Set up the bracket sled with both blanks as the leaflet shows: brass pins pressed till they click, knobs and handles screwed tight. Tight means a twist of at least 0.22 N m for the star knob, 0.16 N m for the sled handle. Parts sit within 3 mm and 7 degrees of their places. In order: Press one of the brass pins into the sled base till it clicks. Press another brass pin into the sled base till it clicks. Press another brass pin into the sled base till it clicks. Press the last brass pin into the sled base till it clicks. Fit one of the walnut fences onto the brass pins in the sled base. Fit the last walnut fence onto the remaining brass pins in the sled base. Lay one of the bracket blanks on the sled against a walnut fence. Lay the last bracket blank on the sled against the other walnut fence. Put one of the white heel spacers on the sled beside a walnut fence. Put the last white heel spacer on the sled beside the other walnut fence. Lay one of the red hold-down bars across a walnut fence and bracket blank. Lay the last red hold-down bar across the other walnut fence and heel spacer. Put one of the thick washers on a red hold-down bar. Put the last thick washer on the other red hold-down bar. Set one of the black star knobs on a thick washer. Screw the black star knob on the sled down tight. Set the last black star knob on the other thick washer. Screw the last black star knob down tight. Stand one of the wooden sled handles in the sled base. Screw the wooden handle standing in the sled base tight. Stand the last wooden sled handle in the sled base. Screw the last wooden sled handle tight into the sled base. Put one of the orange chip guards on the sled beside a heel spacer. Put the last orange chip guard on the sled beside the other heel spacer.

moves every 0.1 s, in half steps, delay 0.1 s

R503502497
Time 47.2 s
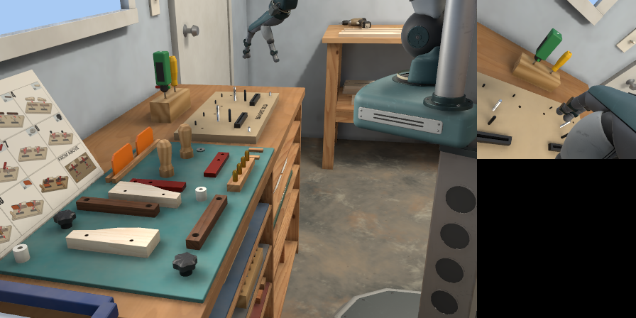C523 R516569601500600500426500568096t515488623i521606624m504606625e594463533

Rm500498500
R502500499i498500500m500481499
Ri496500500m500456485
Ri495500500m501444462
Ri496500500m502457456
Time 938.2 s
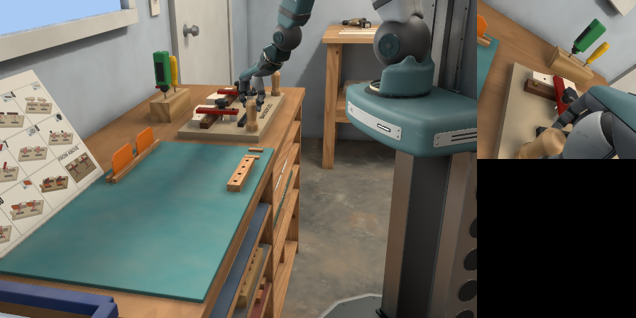C523 R508599572497600501431497572023t513521625i517573626m506545569e563469524

Rt483509499i515492500
Rt491510499i508490499
Rt503513499i499487498
Rt511516499i492484496
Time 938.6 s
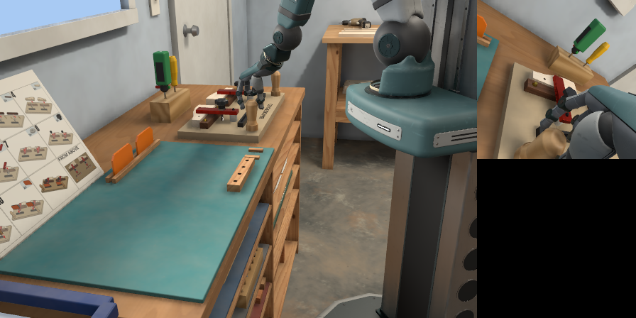C523 R508599572497600501431497572012t496528624i533566626m506545569e563469524

Rt513516499i491484496
Rt514510500i492488496
Rt515510500
Rt515511498i492488495
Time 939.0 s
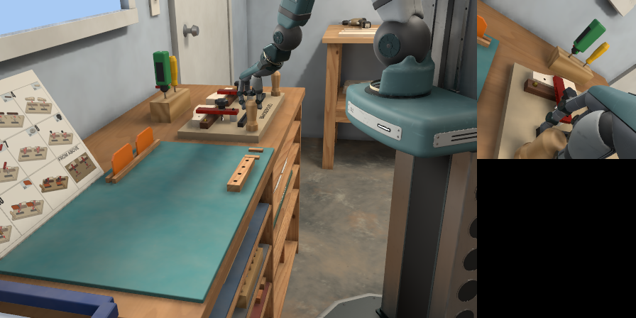C523 R508599572497600501431497572007t499532625i530562626m506545569e563469524

Rt515512497i492488495
Rt515513496i491487495
Rt515514496i492487495
Rt514516495i493486495
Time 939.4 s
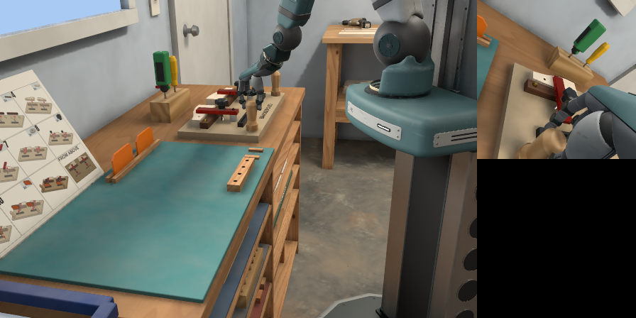C523 R508599572497600501431497572012t504528625i525565626m506545569e563469524

Rt513517495i495484495
hold
Rt503497500i498503500
Rt500495500i499505500
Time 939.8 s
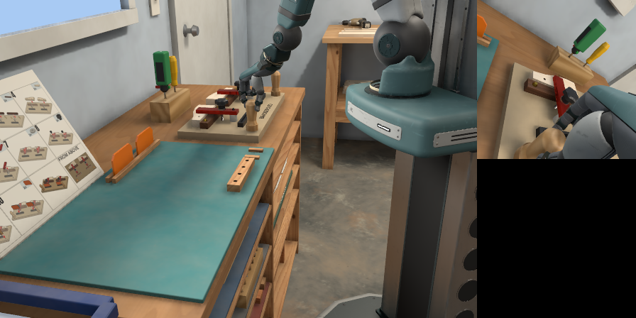C523 R508599573497600501431497572016t515525625i514568626m507545569e563469524

Rt497495500i502505500
Rt491498500i508502500
Rt485503500i515497500
Rt483508500i517492500
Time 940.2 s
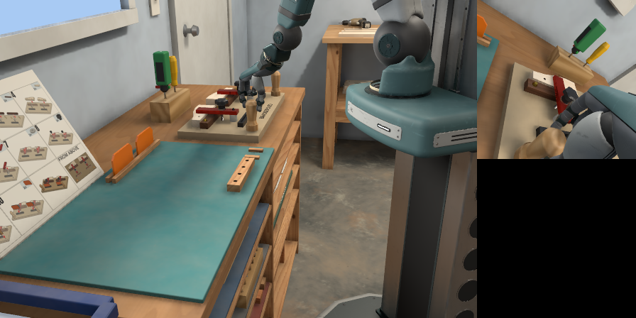C523 R508599572497600501431497572023t512521625i517573626m507545569e563469524

Rt488510499i512491499
Rt498512500i502489499
Rt508515499i494486497
Rt513517499i491484496
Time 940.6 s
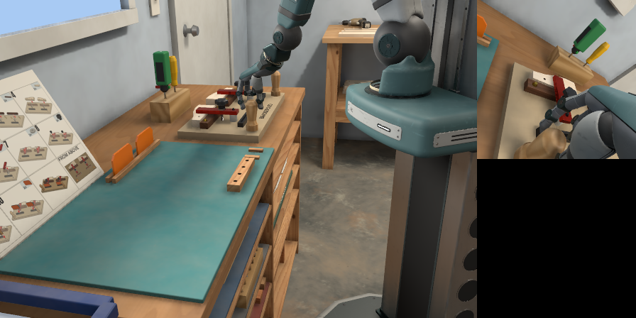C523 R508599572497600501431497572007t497531625i533562625m506545569e563469524

Rt514511500i492488496
Rt514510499
Rt514510498i492488495
Rt515512497i492488495
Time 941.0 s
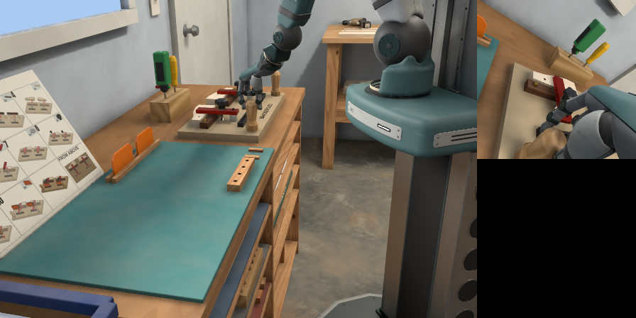C523 R508599572497600501431497572009t500530625i529563626m506545569e563469524

Rt515513497i492487495
Rt514515496i492487495
Rt513516495i493486495
Rt513517495
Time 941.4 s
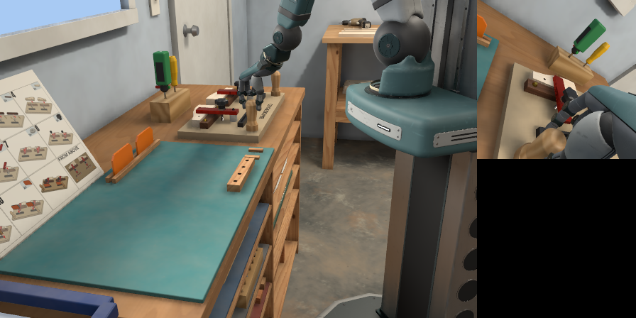C523 R508599572497600501431497572015t508526625i521567626m506545569e563469524

Ri497484495
Rt503499500i497502500
Rt501496499i498505500
Rt499495499i500505500
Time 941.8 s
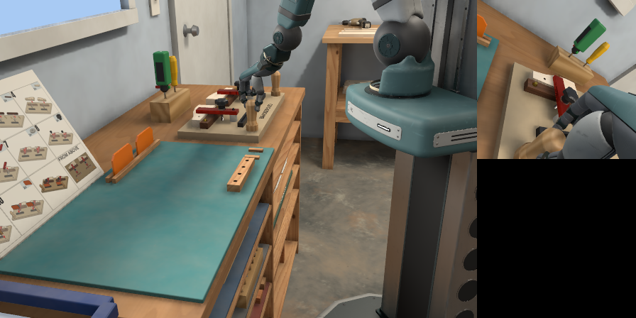C523 R508599572497600501431497572018t515525625i515570626m507545569e563469524

Rt495497500i505502500
Rt487501500i512498500
Rt483506500i517494500
Rt484509499i515492500
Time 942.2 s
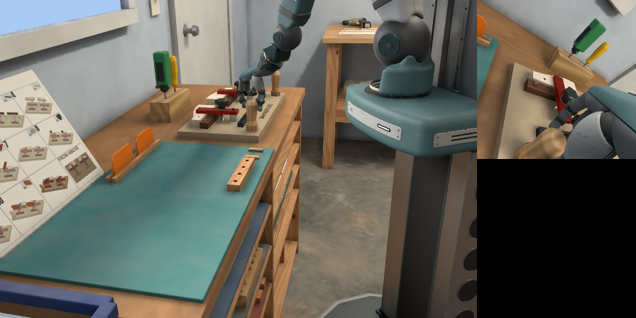C523 R508599572497600501431497572023t510521625i520573626m506545569e563469524

Rt494511499i507490499
Rt505514500i497487498
Rt512517499i491484495
Rt515511500i492487496
